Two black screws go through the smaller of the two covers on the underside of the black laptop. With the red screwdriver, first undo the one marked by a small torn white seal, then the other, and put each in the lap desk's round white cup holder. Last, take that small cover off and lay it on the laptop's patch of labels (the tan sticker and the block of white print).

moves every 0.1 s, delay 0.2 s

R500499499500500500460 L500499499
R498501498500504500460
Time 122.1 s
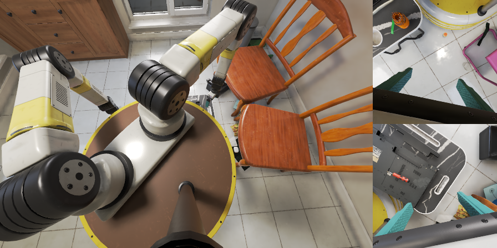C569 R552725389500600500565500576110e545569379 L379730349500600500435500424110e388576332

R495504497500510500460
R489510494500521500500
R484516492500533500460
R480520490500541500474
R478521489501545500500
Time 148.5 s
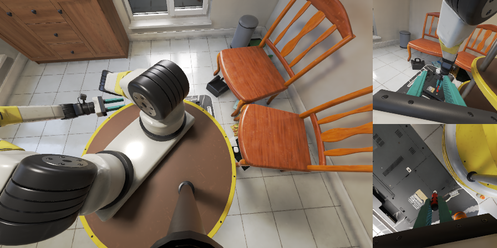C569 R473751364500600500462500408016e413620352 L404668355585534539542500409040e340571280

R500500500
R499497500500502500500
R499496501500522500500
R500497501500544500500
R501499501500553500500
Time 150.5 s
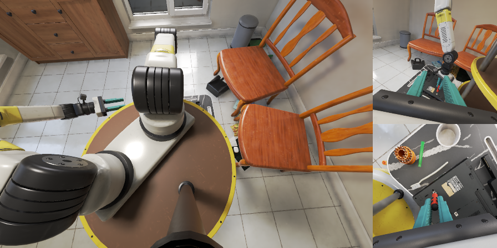C569 R474750364500600501541500591016e478601397 L404668355585534539542500409040e340571280

R499500498500554501500e549509491
R499500499500554501500e550512487
R499499500500555501500e551514482
R499499500500555500500e550516478
R500500499500554500500e548520472
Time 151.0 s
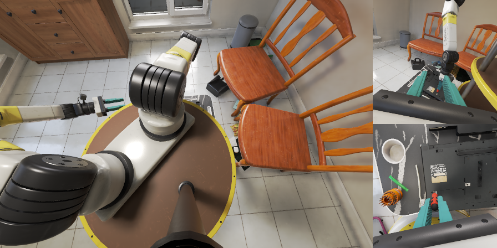C569 R473750363500600500599500511016e504605393 L404668355585534539542500409040e340571280

R500500500501554500500e546522468
R499500500501554500500e542524463
R499499500501554501500e538526459
R500499501501555500500e529522464
R500500501501555500500e514513479
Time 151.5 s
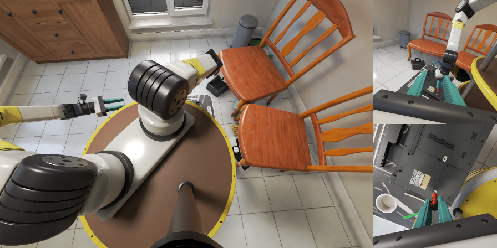C569 R473750364500600499559499420016e529616377 L404668355585534539542500409040e340571280

R500500501501554500500e504506492
R500500501500551500500e500501500
R500502500500532500500e495499505
R500504499500507500500e490497511
R500503499500478500500
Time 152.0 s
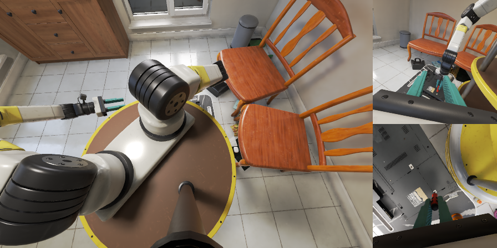C569 R473751364500600500466500406016e537622366 L404668355585534539542500409040e340571280

R500503498500455500500
R500503498500445500500e459479538
R500503498500444500500
R500503498500444500500
R500503498500443500500
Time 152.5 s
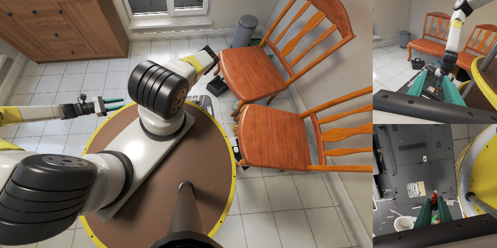C569 R473751364500600500526500404016e525614380 L404668355585534539542500409040e340571280

R501503499500443500500e449487521
R501503499500443500500e450490515
R501503499500443500500e448492511
R501503499500443500500e447494508
R501503500500444500500e449496504
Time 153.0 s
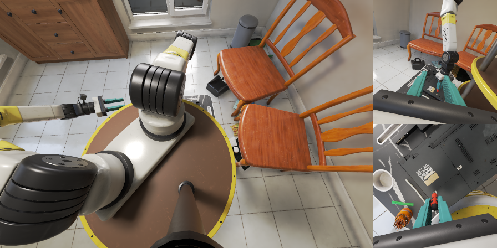C569 R473751364500600501597500475016e499605394 L404668355585534539542500409040e340571280

R501503500500444500500e450498500
R501503500500443499500e453500497
R500503500500443499500e457502495
R501503500500443500500
R501503500500443500500
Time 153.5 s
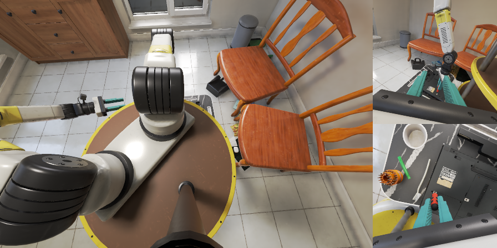C569 R474751364500600500570500571016e474601396 L404668355585534539542500409040e340571280

R500503500500444500500
R500503501500443500500
R500503500501443500500
R499503500501443500500e454513473
R499503500500443500500
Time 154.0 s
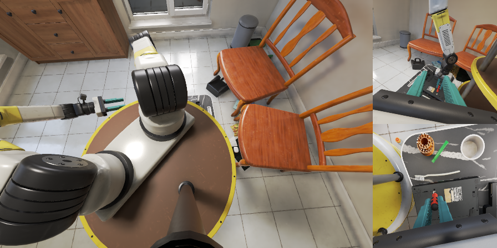C569 R474751364500600500474500596016e451603391 L404668355585534539542500409040e340571280

R499503501500444500500
R499503500500444500500
R499503500501443500500e466519461
R499503500501443500500e482512477
R499503500500443500500e495505492
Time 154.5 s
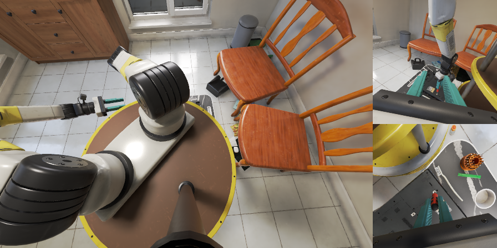C569 R474751365500600500403500526016e427610374 L404668355585534539542500409040e340571280

R499503500500443500500e499502498
R499503499500444500500e491509485
R499503499500444500500e480519464
R499503498500447500500e478524454
R499503499500466500500
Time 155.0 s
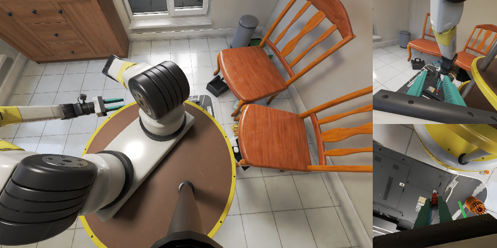C569 R473751365500600500429500429016e420613366 L404668355585534539542500409040e340571280

R500503499
hold
hold
hold
hold
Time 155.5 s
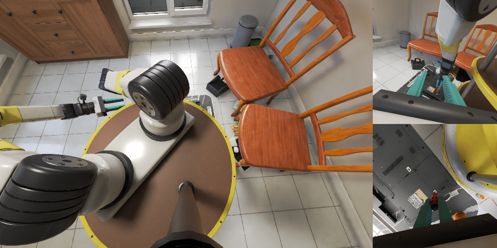C569 R473751364500600500462500407016e414619353 L404668355585534539542500409040e340571280

R500499499
R500497499500503500500
R501496501500522500500
R502498501500543500500
R501499501500553501500
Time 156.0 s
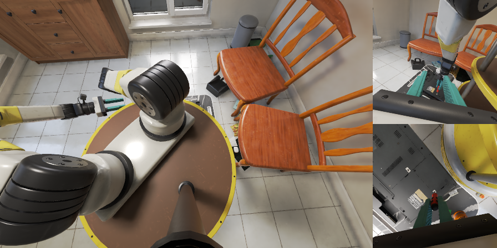C569 R473750364500600500457500410016e413619354 L404668355585534539542500409040e340571280

R501499500500555500500e536476550
R501499500500555500500
R501499500500555500500
R501499500499555500500
R501499500499555501500e548487532
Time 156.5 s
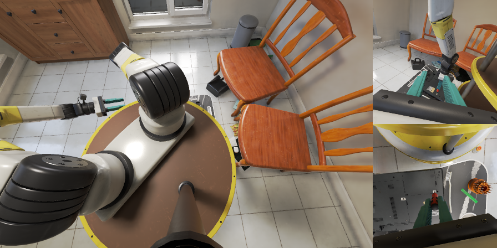C569 R473750364500600501401500489016e429607377 L404668355585534539542500409040e340571280

R501500499500554501500e548490526
R501500499500554500500e547493521
R501499499500555500500e545495517
R500499499500555501500e545496513
R500500498500554501500e545499510
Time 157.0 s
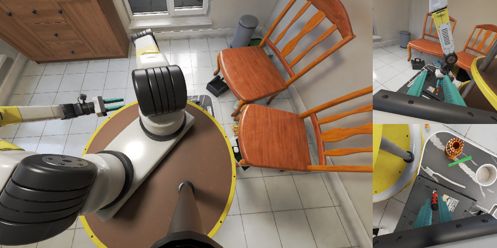C569 R474750364500600500441500581016e454601392 L404668355585534539542500409040e340571280

R500500499500554500500e545500507
R500499499500554500500
R500499498500554501500
R500500498500554501500e548506498
R499500499500555500500e549508494
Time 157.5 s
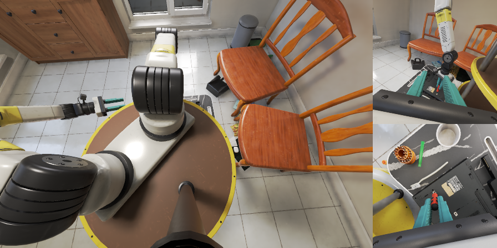C569 R474750364500600500540500592016e478601397 L404668355585534539542500409040e340571280

R499499499500555500500
R499499499500554501500
R499500499500554501500e551515481
R500500500501554500500e551518476
R499499500501554500500e548521471
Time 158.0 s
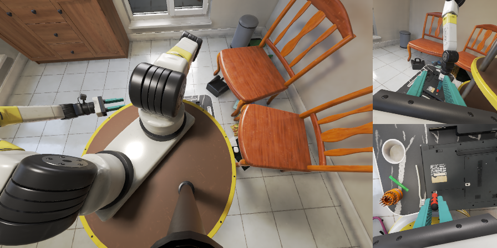C569 R473750363500600500599500511016e505605392 L404668355585534539542500409040e340571280

R499499500501554500500e545522467
R500500500500555501500e542524462
R500500501501555501500e538526458
R500500501501554500500e527523463
R499499500501554500500e511512482
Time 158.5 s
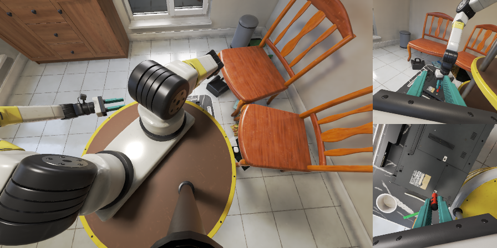C569 R473750364500600499559500419016e530616376 L404668355585534539542500409040e340571280

R500499500500555500500e500502498
R500500501500551500500e500501499
R500502500500532500500e498502500
R500504499500507500500e492499508
R500503499501478500500
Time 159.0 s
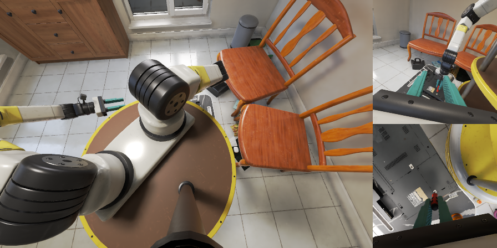C569 R473750364500600500466500406016e537622366 L404668355585534539542500409040e340571280

R500503499501456500500
R500503499500446500500e459477540
R500503499500443500500e455479537
R500503499500443500500e452481532
R500503499500443500500e449484527
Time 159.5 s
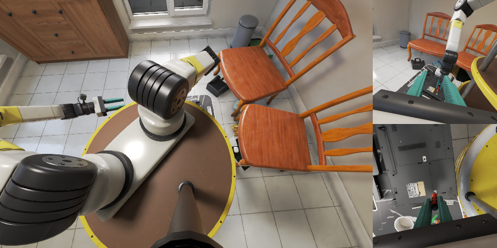C569 R473751364500600500526500403016e526614380 L404668355585534539542500409040e340571280

R500503499500443500500
R501503499500443500500
R501503499500443500500
R501503499500444500500e451494507
R501503500500444500500
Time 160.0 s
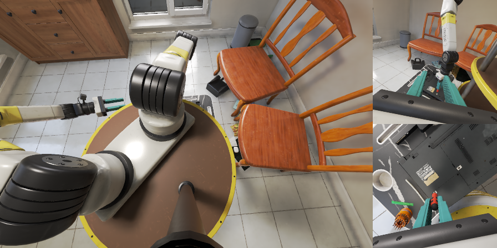C569 R473751364500600500597500475016e499605394 L404668355585534539542500409040e340571280

R501503500500443500500
R500503500500443500500
R500503500500443500500e458502495
R500503500500443500500e460503493
R500503500500443500500e458505490
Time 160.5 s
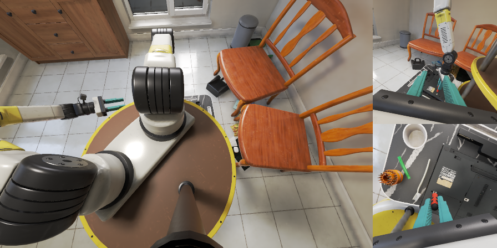C569 R474751364500600500570500571016e474601396 L404668355585534539542500409040e340571280

R500503500500444500500e454506486
R500503500500444500500e454508482
R500503500500443500500e454510478
R499503500500443500500e453512474
R499503500500443500500e454515469
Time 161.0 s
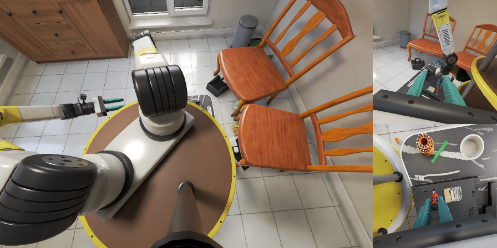C569 R474751364500600500474500597016e452602391 L404668355585534539542500409040e340571280

R499503500500443500500e455517465
R499503499500443500500e458520460
R499503499500444500500e463521459
R499503499500444500500e478514472
R499503499500443500500e493506489
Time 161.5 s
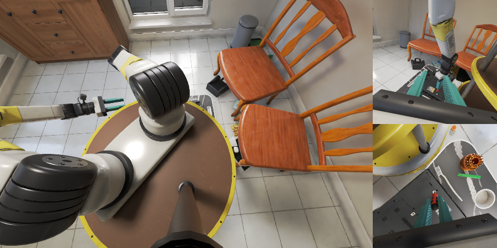C569 R474751365500600500403500525016e427609375 L404668355585534539542500409040e340571280

R499503499500443500500e497504495
R499503499500443500500e488512479
R500503499500443500500e479522459
R499503499500447500500
R500503499500467500500
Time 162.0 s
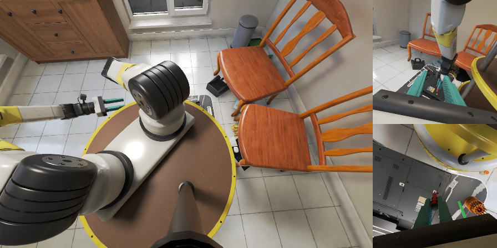C569 R473751364500600500430500429016e419614364 L404668355585534539542500409040e340571280

R500503499500488500500
hold
hold
R500499500
R500496500500503500500
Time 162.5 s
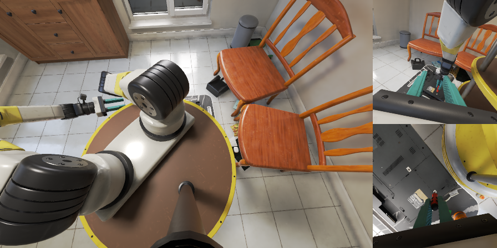C569 R473751364500600500462500407016e413621351 L404668355585534539542500409040e340571280

R501496500500522500500
R501498500500543500500
R501499501500553500500
R501499501500555500500e534475552
R501499500500555501500
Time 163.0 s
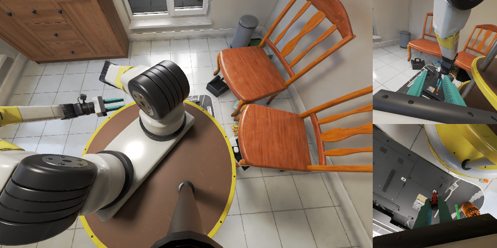C569 R473750364500600500426500432016e416616360 L404668355585534539542500409040e340571280

R501500500500555501500
R501500499499554500500
R501499499499554500500e546486533
R501499499500555500500e548488529
R501499499500555500500e547492523
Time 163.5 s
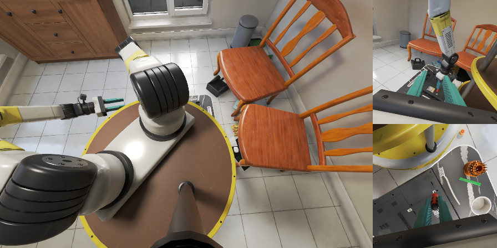C569 R474750364500600500405500530016e436605383 L404668355585534539542500409040e340571280

R501499499500554501500
R501499499500554501500
R500500498500555501500
R500500498500555500500
R500499499500554500500e546501505
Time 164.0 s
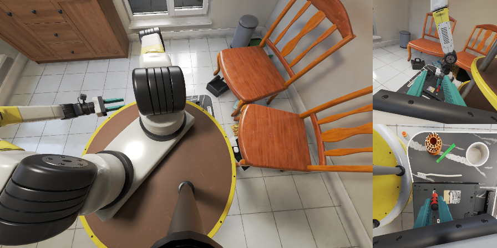C569 R474750364500600500479500598016e461601395 L404668355585534539542500409040e340571280

R500499499500554501500
R500500498500554501500
R499500499500554501500
R499500499500554500500e549509492
R499499499500555500500
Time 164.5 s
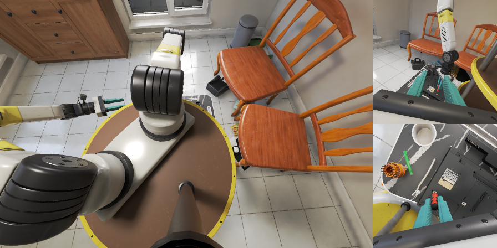C569 R474750363500600500574500567016e486602396 L404668355585534539542500409040e340571280

R499499499500555501500
R499500500501554501500e550516479
R500500500501554500500e550520473
R500499500500554500500e547522468
R499499500500554501500e544523464
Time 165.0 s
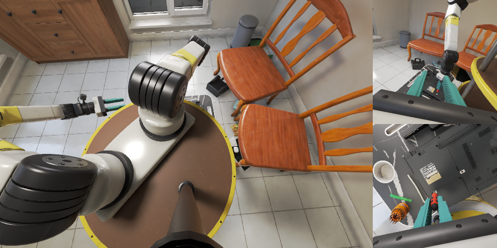C569 R473750363500600500595500470016e513608389 L404668355585534539542500409040e340571280

R499500501501555500500e539526460
R500500501501555500500e532526460
R500500501501554500500e517515475
R500500501501554500500e507507488
R500500501501551500500e501503497
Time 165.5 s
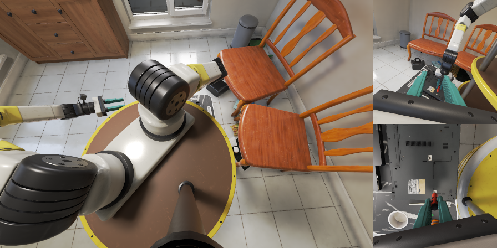C569 R473750364500600499521499402016e535620369 L404668355585534539542500409040e340571280

R500502500500532500500e498502500
R500504499500507500500e495500504
R500503498500478500500e485491520
R500503498500455500500e471481535
R500503498500446500500e461477541
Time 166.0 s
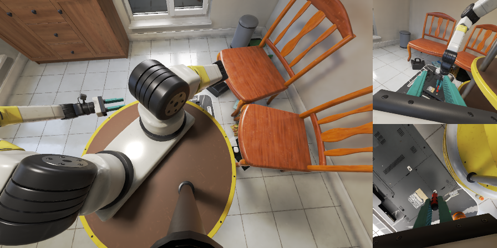C569 R473751364500600500469500405016e537622366 L404668355585534539542500409040e340571280

R500503498500444500500e455478539
R500503498500443500500e452480534
R501503499500443500500e449482529
R501503499500443500500e447485524
R501503499500443500500e446488519
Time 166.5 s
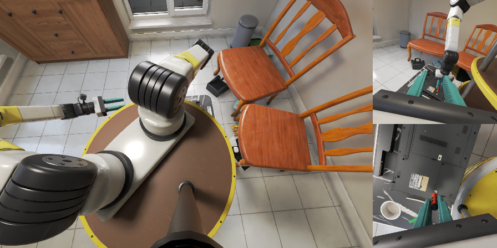C569 R473751364500600501563501422016e518610386 L404668355585534539542500409040e340571280

R501503499500443499500e446490514
R501503499500444499500
R501503500500444500500
R501503500500443500500
R501503500500443499500
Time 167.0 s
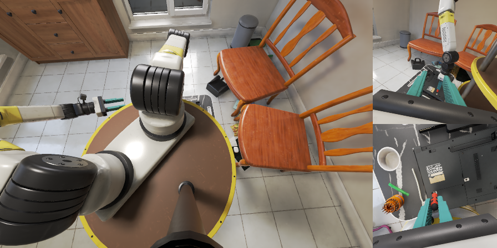C569 R473751364500600500599500516016e491603396 L404668355585534539542500409040e340571280

R501503500500443499500e454501496
R501503500500443500500e461502494
R501503501500443500500e459504491
R500503501500443500500
R500503501500444500500
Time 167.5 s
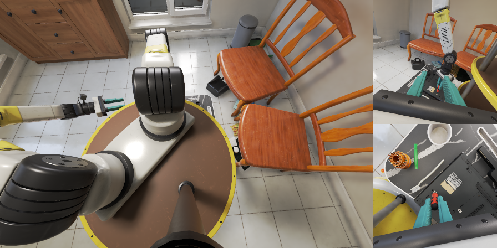C569 R474751364500600500535500594016e468601396 L404668355585534539542500409040e340571280

R499503500501444500500
R499503500501443500500
R499503500500443500500
R499503500500443500500e457515468
R499503500500443500500
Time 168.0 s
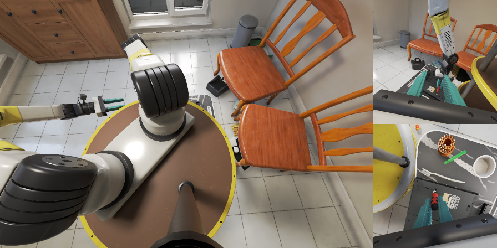C569 R474751364500600500437500578016e442604387 L404668355585534539542500409040e340571280

R499503500500443500500
R498503500500443500500e473517467
R498503499500443500500e489508484
R499503499500444500500e498503495
R499503499500444500500e492509485
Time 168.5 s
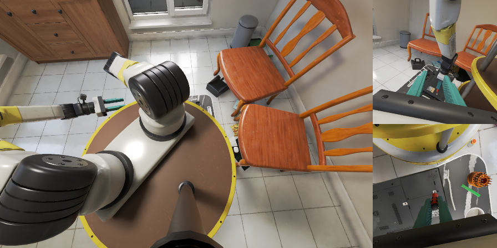C569 R474751365500600500401500484016e422612369 L404668355585534539542500409040e340571280

R499503499500443500500e482519465
R499503499500447500500
R499503499500466500500
hold
hold
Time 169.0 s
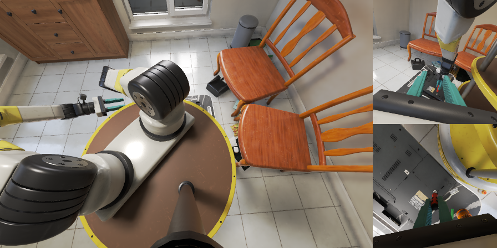C569 R473750365500600500458501409016e414618355 L404668355585534539542500409040e340571280

hold
R500499499
R500496499500503500500
R501496501500522500500
R501498501500543501500
